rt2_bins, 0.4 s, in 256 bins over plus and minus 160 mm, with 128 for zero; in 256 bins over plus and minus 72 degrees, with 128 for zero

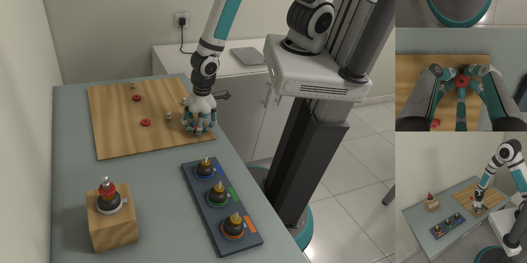R 393 192 24, 0 0 -100, 51 86 0, 30, tips 0 -22 146, 22 -7 146, 13 19 146, -14 19 146, -21 -7 146. Base. Camera 410 992 668, -2 -77 -64, -100 -5 8

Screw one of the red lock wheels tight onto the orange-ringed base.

0 128 128 144 128 128 128 231 128 128 128 128 128 128 128 128 128 128 128 128 129 128 128 128 128 128
